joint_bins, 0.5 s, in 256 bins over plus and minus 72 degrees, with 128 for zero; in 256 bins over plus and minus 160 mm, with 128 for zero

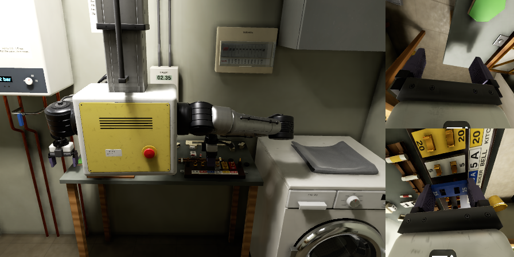R joints 51 73 -78 132 -115 79 -28, 334 -324 58, 0 0 -100, -100 4 0, 68. L joints 100 -17 133 128 -71 -53 -114, 327 394 55, 0 0 -100, 0 -100 0, 94. Torso joints 409. Base. Camera -829 -147 698, 93 -7 -37, -6 -100 2

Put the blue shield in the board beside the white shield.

126 127 127 126 126 126 128 173 128 128 128 128 128 128 128 255 128 128 128 128
